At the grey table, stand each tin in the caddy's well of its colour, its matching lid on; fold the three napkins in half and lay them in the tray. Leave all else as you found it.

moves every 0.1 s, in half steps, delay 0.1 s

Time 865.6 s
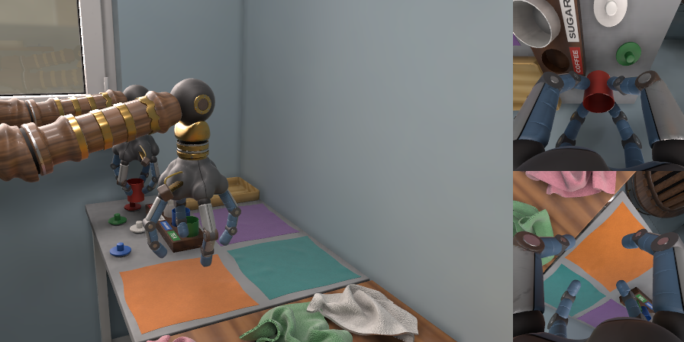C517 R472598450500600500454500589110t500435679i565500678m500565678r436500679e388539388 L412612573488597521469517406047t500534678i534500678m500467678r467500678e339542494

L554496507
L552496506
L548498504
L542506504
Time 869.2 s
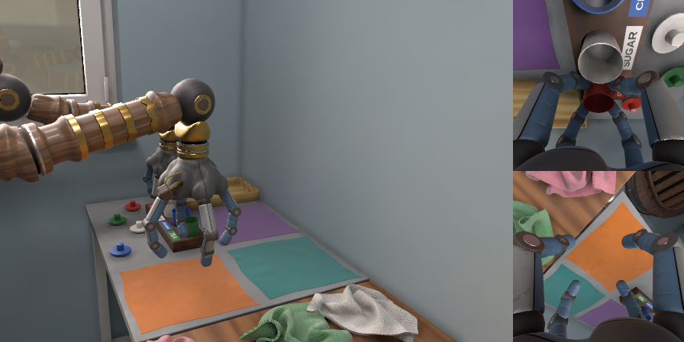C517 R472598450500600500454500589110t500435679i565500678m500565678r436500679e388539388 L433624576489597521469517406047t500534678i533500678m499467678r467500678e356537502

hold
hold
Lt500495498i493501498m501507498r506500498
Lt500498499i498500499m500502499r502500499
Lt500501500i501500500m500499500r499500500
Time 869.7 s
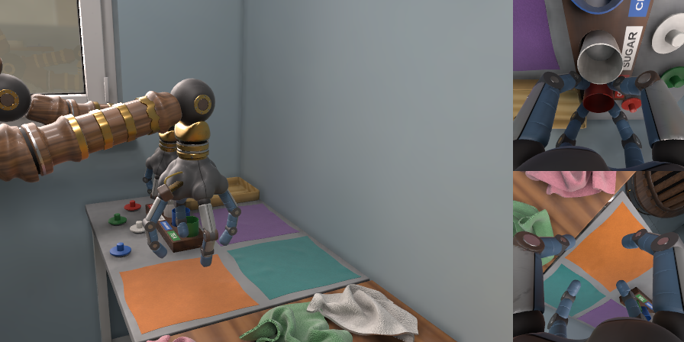C517 R472598450500600500454500589110t500435679i565500678m500565678r436500679e388539388 L432624576489597521469517406047t500534678i534500678m499467678r466500678e356537502

Lt500501500i501500500m500499500r499500500
Lt500502500i502500500m500498500r498500500
Lt500502500i502500500m500498500r498500500
Lt500506500i506500500m500494500r494500500
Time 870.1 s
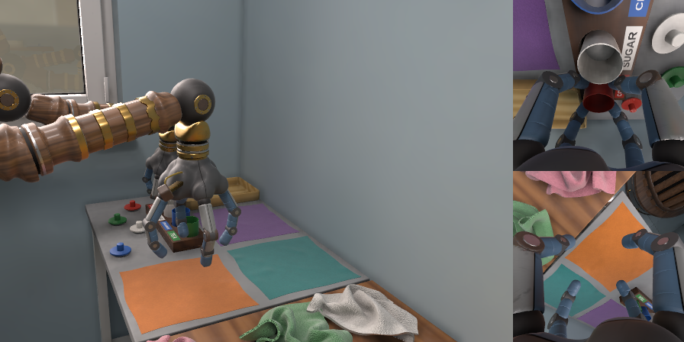C517 R472598450500600500454500589110t500435679i565500678m500565678r436500679e388539388 L432624576489597521469517406052t500536678i536500678m499464679r464500678e356537502

Lt500506500i506500500m500493500r494500500
Li505500500
Li503500500r497500500
Lt500501500
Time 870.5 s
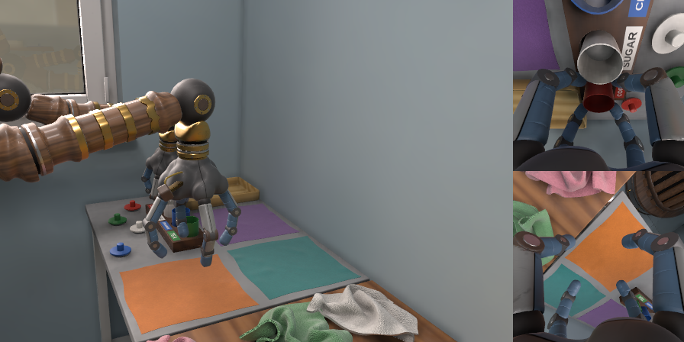C517 R472598450500600500454500589110t500435679i565500678m500565678r436500679e388539388 L432624576489597521469517406066t500543679i543500678m499457679r457500678e356537502

Lt500501501
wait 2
L500490497
L500482497r500500501
L499474499
L499470499
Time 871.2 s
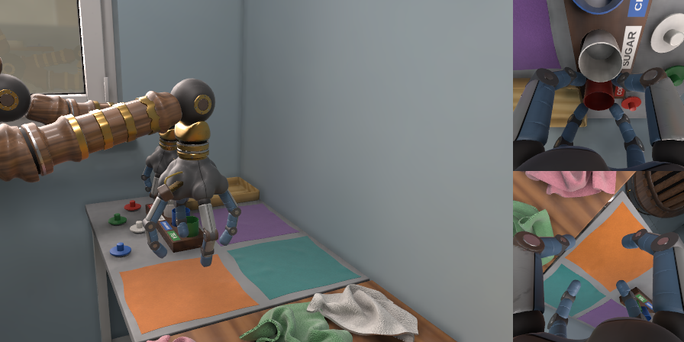C517 R472598450500600500454500589110t500435679i565500678m500565678r436500679e388539388 L433621576489597521469517407066t500543679i543500678m499457679r457500679e355537502

L499468499
L497470497500498500500t500499499i501500500r501500499
L489476497500496500500t500499500i500500501r501500500
L482478495500496500500t500498500i498500500m501502500r502500500
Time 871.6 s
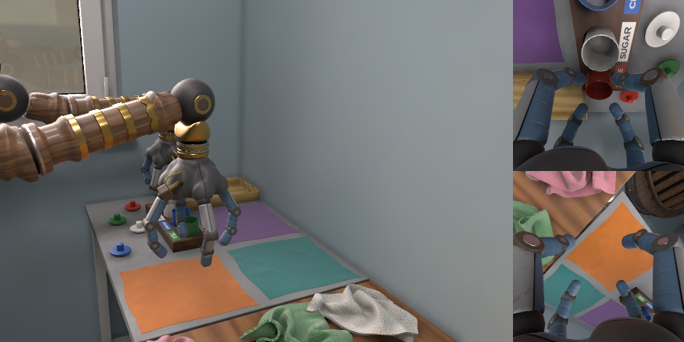C517 R472598450500600500454500589110t500435679i565500678m500565678r436500679e388539388 L432615576489597521470517406065t500542679i543500678m499457679r458500679e354538501

L472482494499494499500t500498499i497500499m501503499r504500499
L465486495500494497500t500498500i498500500m500501500r502500500
L462492495500494497500i498500500m500501500r503500500
L465496498499492499500t500496499i494500498m500506498r506500498
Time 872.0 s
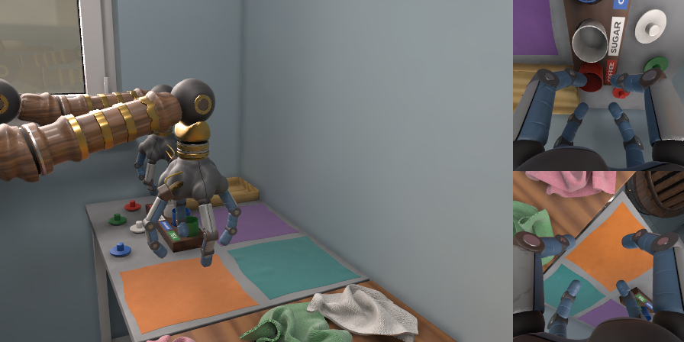C517 R472598450500600500454500589110t500435679i565500678m500565678r436500679e388539388 L427612575490597520473517405062t500540678i541500678m500459678r460500678e350539499

L465502498499490499500t500498500i497500500m500503500r502500500
L465504498500492497500t500498499i498500499r503500499
L463506499500492497500t500500501i501500501m500498501r499500501
L462508500499492499500t500497501i497500501m500503501r502500501
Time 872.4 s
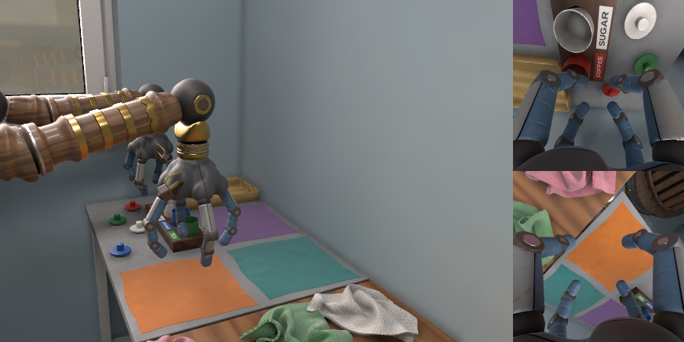C517 R472598450500600500454500589110t500435679i565500678m500565678r436500679e388539388 L418613575491598519480517403056t500538678i537500678m500462678r464500678e342541496

L465510500499492499500i498500501
L469510502500490497500t500495500i496500500m500504500r504500500
L474510505500492497500t500498499i499500499m500502499r502500499
L477512508499492499500t500495498i494500498m500506498r507500498
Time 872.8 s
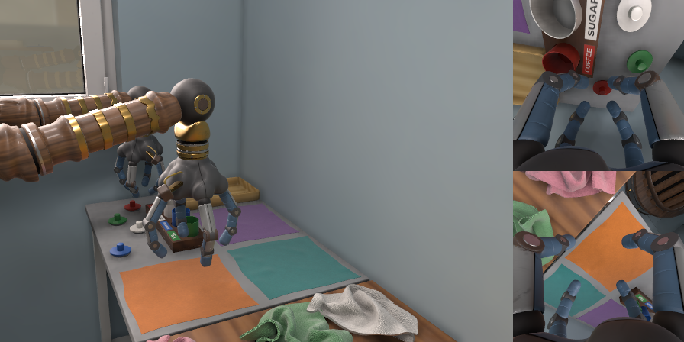C517 R472598450500600500454500589110t500435679i565500678m500565678r436500679e388539388 L411615576491598517487516402049t500534679i535500678m500465679r466500679e338542494

L480514511496494498500t500498500i497500500m500503500r502500500
L483518514494496497500t500498499i498500499m500503499r503500499
L484522515493496496500t500501501i501500501m500499501r499500501
L485524517495496494500i502500501
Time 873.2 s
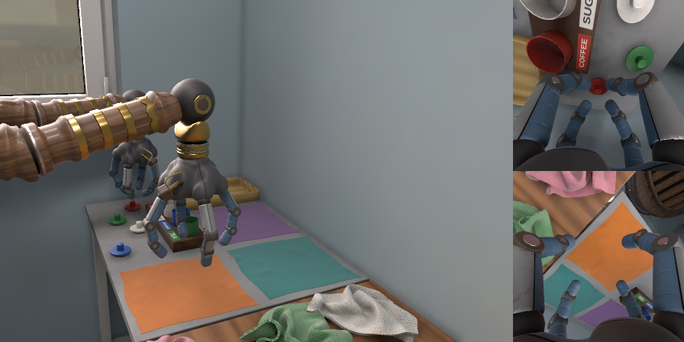C517 R472598450500600500454500589110t500435679i565500678m500565678r436500679e388539388 L407620579492599513492513401042t500531678i531500677m500469678r470500678e339542496

L485526517496496496500t500498500i497500500m500503499r503500499
L487524515493496496500t500499501i500500501m500501501r501500501
L490522512493498496500t500497501i497500501m500504501r503500501
L491520511492498494500t500499500i499500500m500501500r501500500
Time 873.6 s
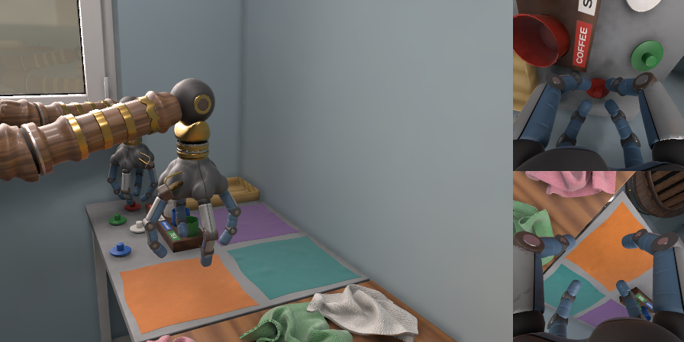C517 R472598450500600500454500589110t500435679i565500678m500565678r436500679e388539388 L404626583495600508495508400041t500530679i531500678m500469678r470500679e340541498

L493518510492500494500t500494498i492500497m500507497r508500497
L493516507492500494500t500499500i499500500m500501500r501500500
L496512504494500497500t500497499i497500499m500504499r504500499
L499506501496500498500t500496498i494500497m500507497r506500497
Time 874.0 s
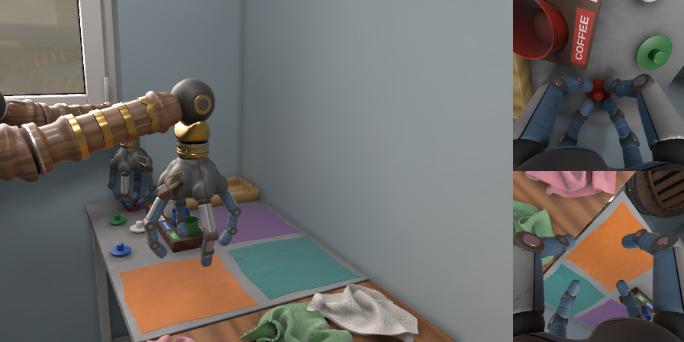C517 R472598450500600500454500589110t500435679i565500678m500565678r436500679e388539388 L403630585499600501496501400034t500527678i527500678m500473678r474500678e342541501

L499502499t500500501i501500500m500499500r499500500
Lt500502501i502500502m500497502r496500502
Lt500503502
hold
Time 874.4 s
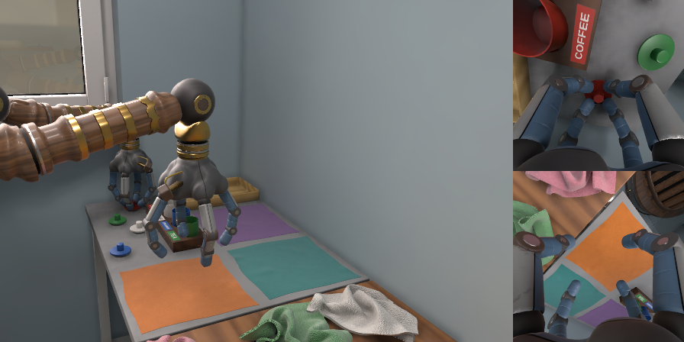C517 R472598450500600500454500589110t500435679i565500678m500565678r436500679e388539388 L403631585500600500496500400032t500526679i526500678m500474678r475500678e343540502

hold
L497502497t500497500i501500501m500502501r501500501
L497504497t500496498i496500498m500503499r503500499
Lt500492496i490500495m500508496r509499496
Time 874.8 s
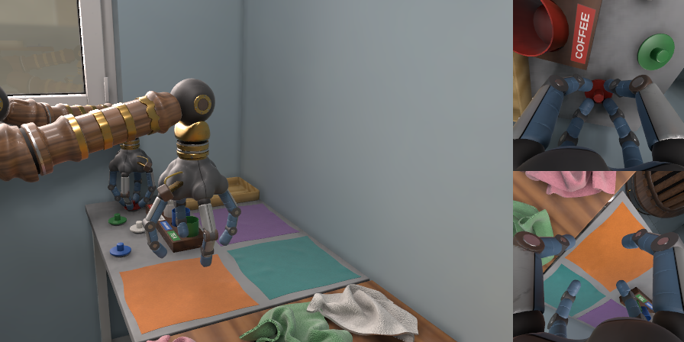C517 R472598450500600500454500589110t500435679i565500678m500565678r436500679e388539388 L403631585500600500496500400029t500525679i528500679m500476678r475501678e343540502

Li489500496m500507497
Lt500494497i490500496m500506497r507500497
Lt500495498i490500496m500505498
Lt500494498i489500495m500506497r508500497
Lt500493497i488500494m500507496r509500496
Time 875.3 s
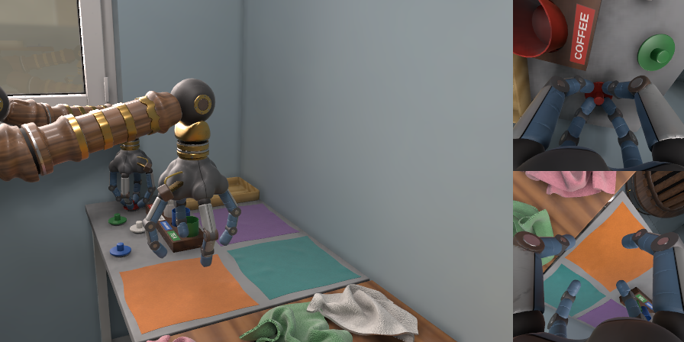C517 R472598450500600500454500589110t500435679i565500678m500565678r436500679e388539388 L403631585500600500496500400022t500522677i524500678m500480676r479500676e343540502

Li487500493m500508496r510500495
Lt500492496i485500493m500509496r510501495
Lt500491495i484500492m500510495r511501494
Lt500490495i483500491m500511494r512501494
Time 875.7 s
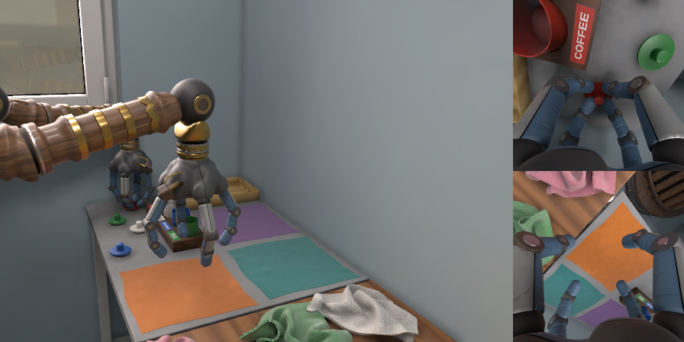C517 R472598450500600500454500589110t500435679i565500678m500565678r436500679e388539388 L403631585500600500496500400021t500522678i524500678m500481676r480500676e343540502

Lt500492496i487500493m500509495r510500495
L499496499t500497499i496500498m500503499r503500499
L497494500t500501500i501500500m500499500r499500500
L497494500t500503500i502500500m500498500r498499500
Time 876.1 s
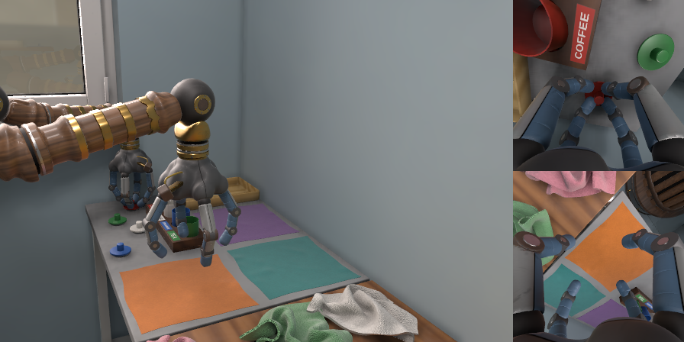C517 R472598450500600500454500589110t500435679i565500678m500565678r436500679e388539388 L403631585500600500496500400018t500520677i523500677m501482675r481500676e343540502

Lt500505501i503500501
Lt500504501i502500501m500496502r496500502
Lm499495502r496501502
Lt500502501m499495502r496501502
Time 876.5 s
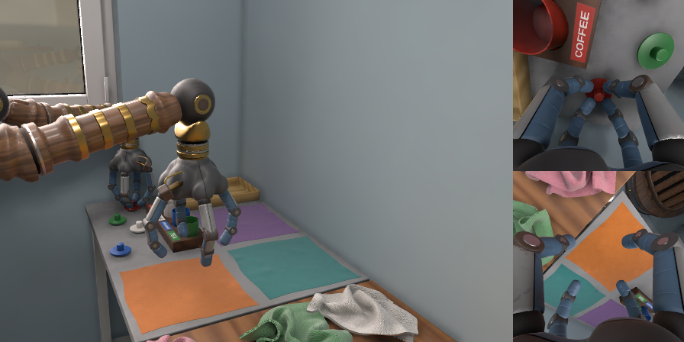C517 R472598450500600500454500589110t500435679i565500678m500565678r436500679e388539388 L403631585500600500496500400028t500525678i526500678m500477677r477500677e343540502

Lm500496502
Lt500500501i499500501m500499502r499500502
L499498496t500497499i495500498m500503499r503500499
L500496494t500492496i489500494m500510495r510500495
Lt500488494i483500491m500516491r517500491
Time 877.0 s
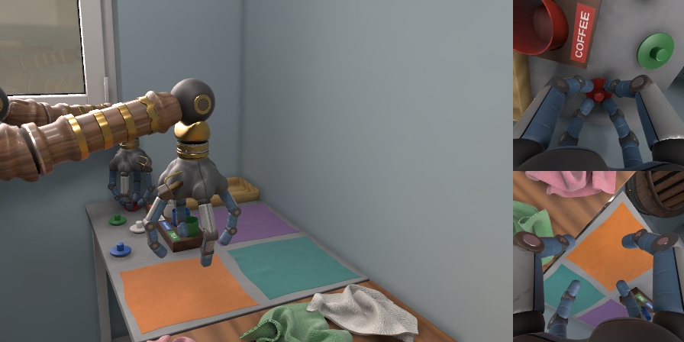C517 R472598450500600500454500589110t500435679i565500678m500565678r436500679e388539388 L403631585500600500496500400028t500524678i523500678m500476678r476500678e342540502

Lt500489495i484500492m500516492r516500492
Lt500506503i509500504m500492504r492500504
Lt500503502i502499501m500497502r499500501
Lt500497498i494499497m500506497r507500496
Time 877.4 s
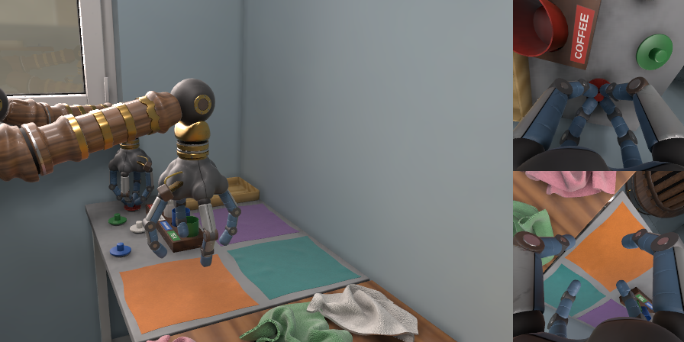C517 R472598450500600500454500589110t500435679i565500678m500565678r436500679e388539388 L403630585500600500496500400019t500520676i518500675m500481675r481500676e342540502

Lt500490495i485500492m500515492r515500492
hold
Lm500510495
hold
